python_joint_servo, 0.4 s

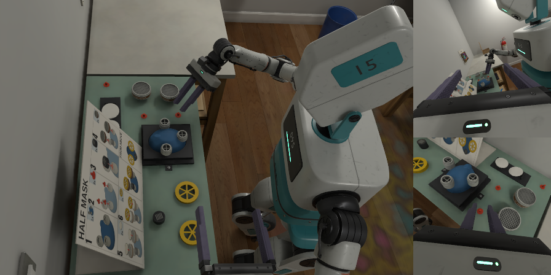R joints -2 50 15 124 -108 81 -16, 451 -308 906, 51 40 -76, 62 -79 0, 32. L joints 14 53 31 115 -40 86 -49, 334 243 1208, 14 -99 -7, -97 -12 -23, 128. Torso joints 336. Camera 480 571 1975, -10 -57 -82, -99 -1 13
right.servo_j([-0.033, 0.879, 0.257, 2.157, -1.890, 1.410, -0.283])
right.gripper.move(0.032)
left.servo_j([0.252, 0.926, 0.546, 2.001, -0.695, 1.496, -0.856])
left.gripper.move(0.128)
torso.move(0.336)

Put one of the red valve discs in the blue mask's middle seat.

right.servo_j([-0.022, 0.882, 0.226, 2.152, -1.915, 1.409, -0.266])
